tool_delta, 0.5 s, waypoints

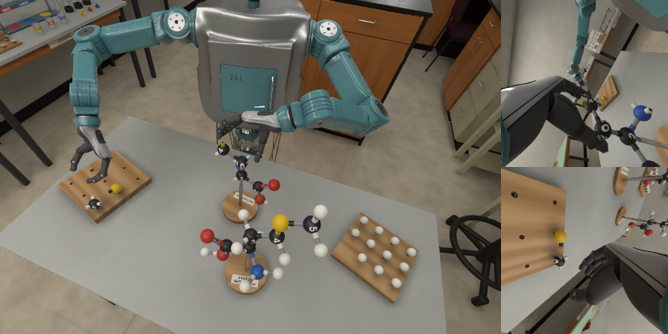R -460 618 474, -55 59 -59, 83 41 -38, 43, tips 15 18 124, 24 76 126, 6 75 125. L -5 496 487, -46 86 -23, 84 33 -43, 96, tips 15 11 123, 24 -105 124, 7 -105 126. Base. Camera 779, 4 77 64, 100 -5 0

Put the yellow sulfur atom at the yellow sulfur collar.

R548517484467558496501t499500500i500500499 L500500500t500500501i500501501m500500500 B500500500
